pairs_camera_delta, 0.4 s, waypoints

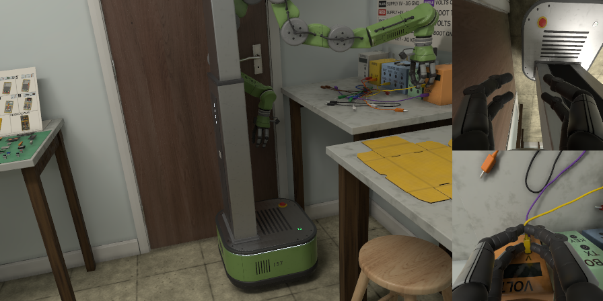R 754 -255 1550, 12 93 35, -13 -34 93, 0, tips 19 -10 145, 18 0 144, -18 10 145, -18 -11 146. L 169 -38 2077, -14 94 30, 19 33 -93, 50, tips 18 33 146, 18 -33 146, -18 -33 146, -18 33 146. Base. Camera 1305, -10 -93 -35

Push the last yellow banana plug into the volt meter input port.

R: position x=+0 y=-7 z=-2 rotation rx=-0.1 ry=-0.1 rz=-0.4 thumb thumb_x=-1 thumb_y=+0 thumb_z=-2 index index_x=+0 index_y=+2 index_z=-4 middle middle_x=+0 middle_y=-7 middle_z=-5 ring ring_x=+0 ring_y=+8 ring_z=-6 | L: position x=+0 y=+0 z=+0 rotation rx=+0.0 ry=+0.0 rz=+0.1 grip=+1 thumb thumb_x=+0 thumb_y=+0 thumb_z=+0 index index_x=+0 index_y=+0 index_z=+1 middle middle_x=+0 middle_y=+0 middle_z=+1 ring ring_x=+0 ring_y=+0 ring_z=+1 | base forward=+0 left=+0 turn_left=+0.0
